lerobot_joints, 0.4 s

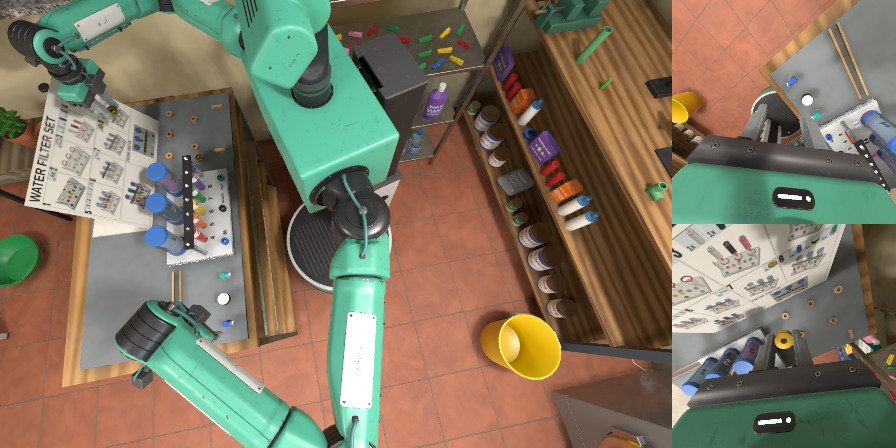R joints 83 67 -67 110 -87 106 -104, 521 -383 1155, 0 0 -100, -54 -84 0, 25. L joints 92 63 -82 124 -83 98 89, 463 282 1129, -1 0 -100, 46 -89 0, 50. Torso joints 714. Base. Camera 190 402 1836, -12 -29 -95, -90 43 -1
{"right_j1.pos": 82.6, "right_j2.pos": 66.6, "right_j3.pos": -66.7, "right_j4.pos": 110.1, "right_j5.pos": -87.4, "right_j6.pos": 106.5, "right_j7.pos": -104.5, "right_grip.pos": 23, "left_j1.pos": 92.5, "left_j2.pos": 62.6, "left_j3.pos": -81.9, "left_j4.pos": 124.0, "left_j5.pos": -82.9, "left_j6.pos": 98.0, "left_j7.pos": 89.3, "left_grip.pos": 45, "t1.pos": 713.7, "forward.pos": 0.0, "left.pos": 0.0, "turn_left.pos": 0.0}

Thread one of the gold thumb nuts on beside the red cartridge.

{"right_j1.pos": 85.8, "right_j2.pos": 57.4, "right_j3.pos": -70.8, "right_j4.pos": 115.4, "right_j5.pos": -85.4, "right_j6.pos": 104.5, "right_j7.pos": -109.1, "right_grip.pos": 9, "left_j1.pos": 91.5, "left_j2.pos": 62.7, "left_j3.pos": -81.1, "left_j4.pos": 124.2, "left_j5.pos": -83.4, "left_j6.pos": 98.1, "left_j7.pos": 89.4, "left_grip.pos": 45, "t1.pos": 716.3, "forward.pos": 0.0, "left.pos": 0.2, "turn_left.pos": 0.0}
